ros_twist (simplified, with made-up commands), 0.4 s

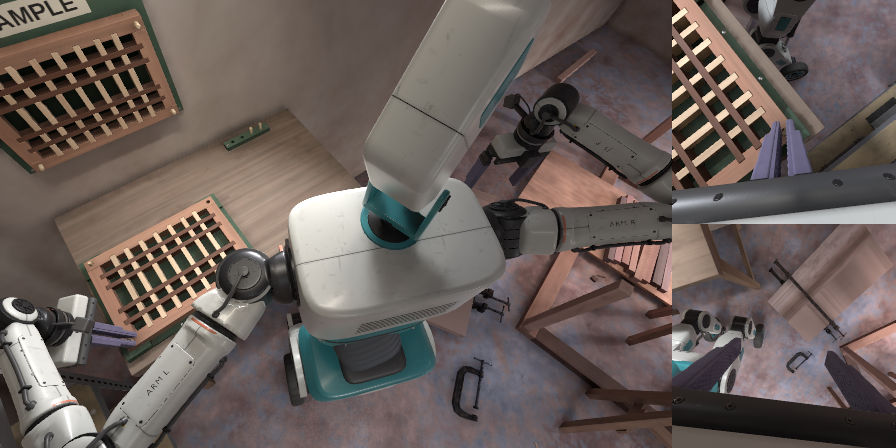R 225 -370 1039, 0 0 -100, 0 -100 0, 128. L 82 548 859, -2 -34 -94, -99 10 -2, 9. Base. Camera -162 194 1729, 45 -19 -87, -24 -97 9

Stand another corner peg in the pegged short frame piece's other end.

right_twist: {linear: {x: 0.000, y: 0.000, z: 0.000}, angular: {x: 0.00, y: 0.00, z: 0.00}}
right_gripper: {position: 0.128}
left_twist: {linear: {x: 0.000, y: 0.000, z: -0.003}, angular: {x: 0.00, y: 0.00, z: 0.00}}
left_gripper: {position: 0.024}
cmd_vel: {linear: {x: 0.000, y: 0.000}, angular: {z: 0.000}}
